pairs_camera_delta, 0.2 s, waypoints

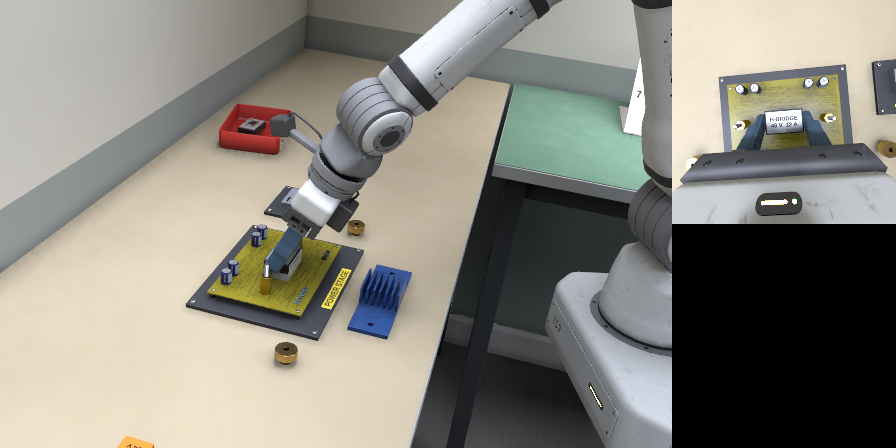R -67 34 963, -50 70 52, 28 -44 85, 53. Base. Camera 540, 9 -87 -48

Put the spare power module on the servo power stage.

position x=+1 y=+1 z=+1 rotation rx=+0.3 ry=+0.2 rz=-0.3 grip=+15 | base forward=+0 left=+0 turn_left=+0.0
